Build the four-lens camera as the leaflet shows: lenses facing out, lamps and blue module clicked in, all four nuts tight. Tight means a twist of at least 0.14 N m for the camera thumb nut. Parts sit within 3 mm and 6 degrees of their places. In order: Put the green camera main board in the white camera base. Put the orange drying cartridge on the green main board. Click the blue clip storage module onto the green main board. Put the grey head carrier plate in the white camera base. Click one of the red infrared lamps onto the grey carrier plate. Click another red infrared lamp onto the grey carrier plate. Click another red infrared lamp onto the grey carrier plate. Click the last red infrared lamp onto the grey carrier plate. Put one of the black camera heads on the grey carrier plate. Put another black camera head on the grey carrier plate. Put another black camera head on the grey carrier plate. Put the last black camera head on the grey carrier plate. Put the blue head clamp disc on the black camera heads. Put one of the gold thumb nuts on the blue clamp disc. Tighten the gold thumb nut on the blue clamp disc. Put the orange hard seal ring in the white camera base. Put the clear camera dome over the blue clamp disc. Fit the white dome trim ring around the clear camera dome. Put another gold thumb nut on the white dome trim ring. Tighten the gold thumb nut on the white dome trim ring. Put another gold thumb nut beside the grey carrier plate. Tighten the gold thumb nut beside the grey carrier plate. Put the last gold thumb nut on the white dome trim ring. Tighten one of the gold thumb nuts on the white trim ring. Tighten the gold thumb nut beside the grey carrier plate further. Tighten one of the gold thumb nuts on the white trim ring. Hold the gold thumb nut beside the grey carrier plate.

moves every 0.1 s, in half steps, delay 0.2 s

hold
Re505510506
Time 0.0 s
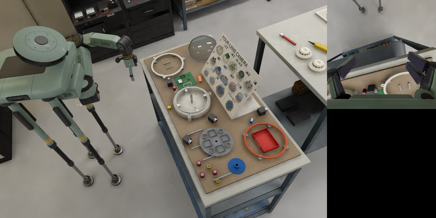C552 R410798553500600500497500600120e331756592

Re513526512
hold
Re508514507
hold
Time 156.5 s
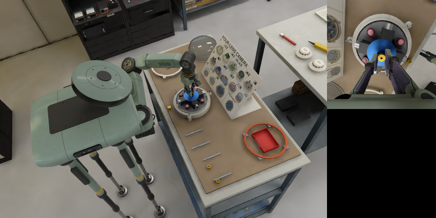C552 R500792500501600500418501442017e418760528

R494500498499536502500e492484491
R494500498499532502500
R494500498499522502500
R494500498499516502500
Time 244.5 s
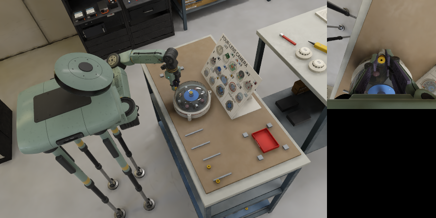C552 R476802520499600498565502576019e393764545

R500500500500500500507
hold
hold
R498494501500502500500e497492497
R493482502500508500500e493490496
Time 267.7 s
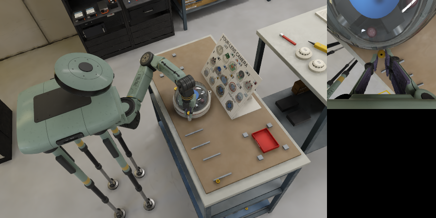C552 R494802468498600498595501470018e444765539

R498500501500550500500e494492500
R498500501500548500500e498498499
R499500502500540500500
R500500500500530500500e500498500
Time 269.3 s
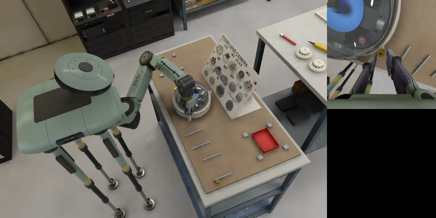C552 R493800468497600500570502429023e443761538

R517500486501412498500e496466484
R517502486501406498496e510486488
R515502486501406498500e520498489
R515502486501408498496e517496491
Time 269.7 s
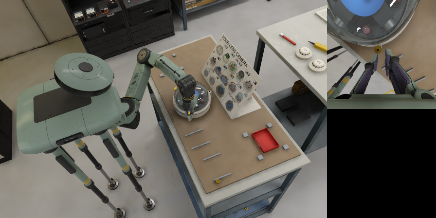C552 R496799465499600500596501471017e442754536

R510506488501406498500e514502494
R506508493501404498496e506498495
R502508499500402500500e504506501
R500508500500402500492e500500500
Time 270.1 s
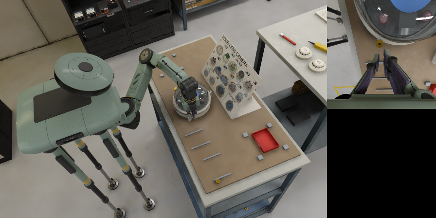C552 R498799462500600500593500538010e445753534

R500510500500404500500e503508503
R500510500500412500500e501506502
R499510502500432500500e498502501
R501512504500452500500e491494502
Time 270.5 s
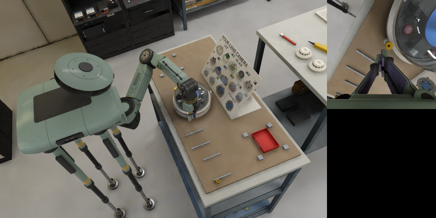C552 R499801462500600500546500589000e446754534

R501508504500474500500e494494500
Re496496501
hold
hold
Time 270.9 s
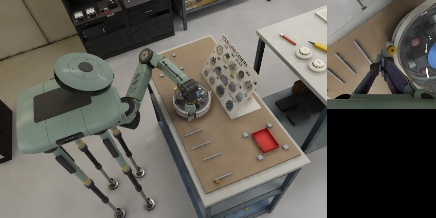C552 R499803463500600500518500598000e445754534

R498500506
R494500513
R479500515
R463500512
R454500513
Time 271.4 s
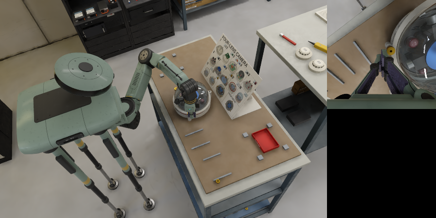C552 R498803464500600500518500598000e443754535

R459500511
R479500500
R505500489
R540500485e533486481
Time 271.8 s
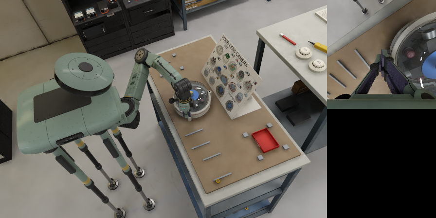C552 R490803466501600500518500598000e437755538

R560500489e542490477
R542500500e526498489
R508500509e499502502
R480500511e478504512
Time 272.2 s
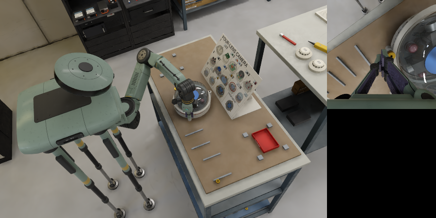C552 R497803464500600500518500598000e443753535

R463500512e468504515
R456500514e464504516
R457500512e467502513
R475500501
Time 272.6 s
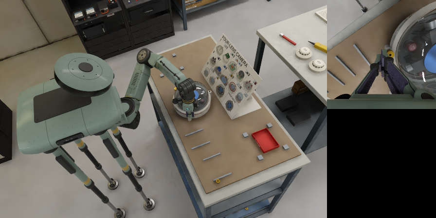C552 R494803465500600500518500598000e439754537

R503500490
R540502485
R560500489e556510481
R544500499e542524494
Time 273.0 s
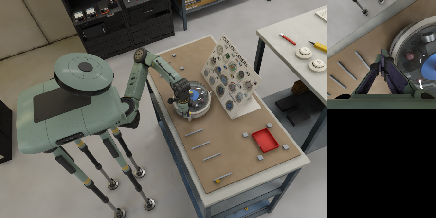C552 R490803465501600500518500598000e438754538

R510500509e512528508
R479500513
R461500511
R454500513
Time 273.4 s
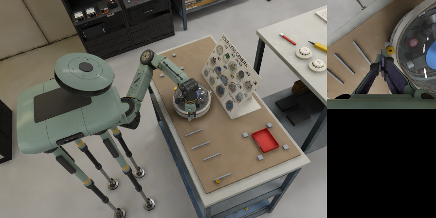C552 R499803464500600500518500598000e446758536

R457500512
R477500499
R505500491
R540500485
